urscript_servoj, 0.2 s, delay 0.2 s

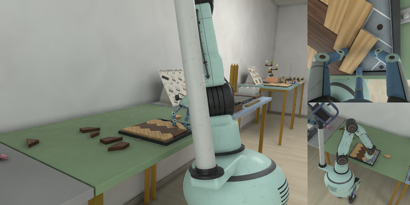R joints 56 5 140 42 40 43, 197 -200 826, 20 20 -96, -67 -69 -28, 54, tips 0 -38 147, 28 18 146, -28 18 146. Torso joints 147. Base. Camera -373 793 1130, 59 -79 -17, -80 -60 2
servoj([0.9838, 0.0851, 2.4444, 0.7329, 0.6964, 0.7519])
rq_move(158)
set_thumb([0.000, -0.038, 0.147])
set_index([0.028, 0.018, 0.146])
set_middle([-0.028, 0.018, 0.146])
set_torso([0.147])
set_base([0.000, 0.000, 0.0000])

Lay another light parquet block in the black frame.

servoj([0.9842, 0.0855, 2.4444, 0.7333, 0.6966, 0.7509])
rq_move(133)
set_thumb([0.000, -0.040, 0.146])
set_index([0.037, 0.020, 0.147])
set_middle([-0.037, 0.020, 0.147])
